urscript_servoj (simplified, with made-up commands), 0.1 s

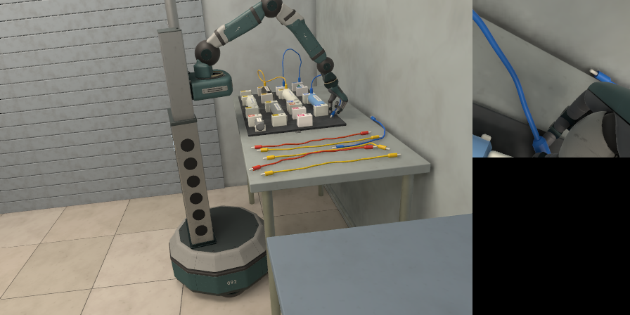R joints 14 54 92 16 14, 618 -113 831, -27 22 -94, 85 -41 -33, 3, tips 15 33 124, 16 59 125, 7 44 64. Torso joints 686. Base. Camera -169 -1700 1371, 16 91 -39, 97 -22 -10
servoj([0.2398, 0.9435, 1.6112, 0.2745, 0.2497])
rq_move(247)
set_thumb([0.015, 0.033, 0.124])
set_index([0.016, 0.059, 0.125])
set_middle([0.007, 0.044, 0.064])
set_torso([0.686])
set_base([0.000, 0.000, 0.0000])

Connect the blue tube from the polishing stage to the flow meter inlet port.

servoj([0.2450, 0.8888, 1.6329, 0.2985, 0.2527])
rq_move(255)
set_thumb([0.017, 0.046, 0.120])
set_index([0.018, 0.047, 0.121])
set_middle([0.007, 0.045, 0.062])
set_base([0.000, 0.000, 0.0001])
